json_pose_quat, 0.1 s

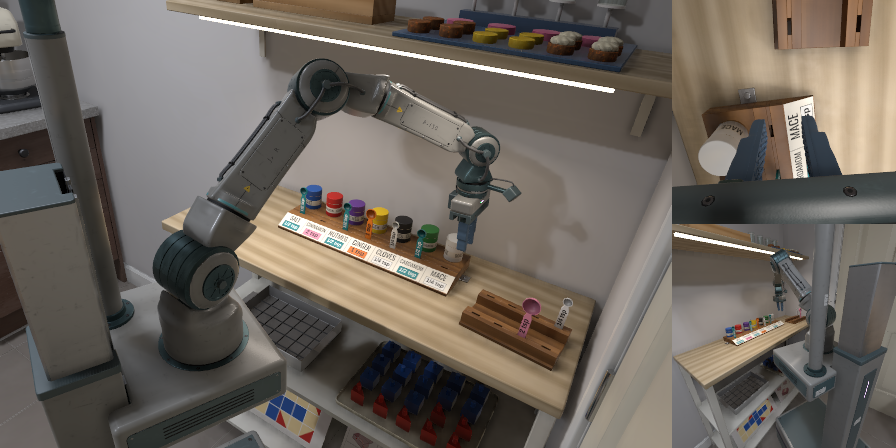R 642 -90 975, 3 -8 -100, -93 -36 0, 29. Base. Camera -134 -684 1544, 50 71 -50, 84 -55 6
{"arm": {"position": [0.642, -0.090, 0.975], "rotation": [0.024, 0.824, -0.565, 0.032], "gripper": 0.029}, "base": [0.000, 0.000, 0.000]}

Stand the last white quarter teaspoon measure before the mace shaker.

{"arm": {"position": [0.658, -0.147, 0.974], "rotation": [0.027, 0.818, -0.572, 0.042]}}
